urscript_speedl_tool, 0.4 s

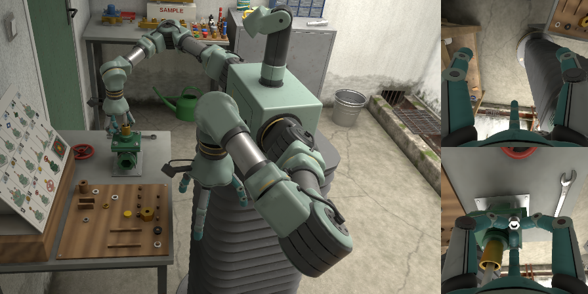R -324 846 1268, 0 100 0, 46 0 89, 21, tips 0 -19 132, 16 9 132, -16 8 132. L 25 601 627, 0 100 0, -73 0 68, 142, tips 0 82 147, 71 -41 147, -71 -41 147. Base. Camera 967, 5 57 82, 100 -9 0

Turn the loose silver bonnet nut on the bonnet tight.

speedl(in_tool([0.000, -0.002, 0.013, 0.06, -0.15, -0.43]), a=5) # right
rq_move(215) # right
set_thumb([0.000, 0.000, 0.000]) # right
set_index([0.000, 0.000, 0.000]) # right
set_middle([0.000, 0.000, 0.000]) # right
speedl(in_tool([0.000, 0.000, 0.000, 0.00, 0.00, 0.00]), a=5) # left
rq_move(0) # left
set_thumb([0.000, 0.000, 0.000]) # left
set_index([0.000, 0.000, 0.000]) # left
set_middle([0.000, 0.000, 0.000]) # left
set_base([0.000, 0.000, 0.000])
